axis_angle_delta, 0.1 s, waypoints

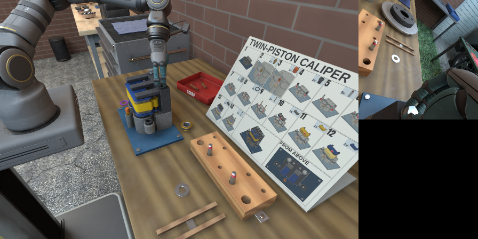R 438 -108 178, 1 1 -100, -54 -84 -1, 8, tips 14 28 104, 20 48 105, 5 50 105. Base. Camera 252 -620 457, 33 72 -62, 90 -44 -3

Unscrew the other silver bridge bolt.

position: -0.1 0.0 0.1; rotation: -0.01 0.00 1.00 67.0; gripper: 0.0; thumb: 0.0 1.8 -0.7; index: -0.1 -0.9 -0.4; middle: 0.0 -0.8 -0.4
base: 0.0 0.0 0.1
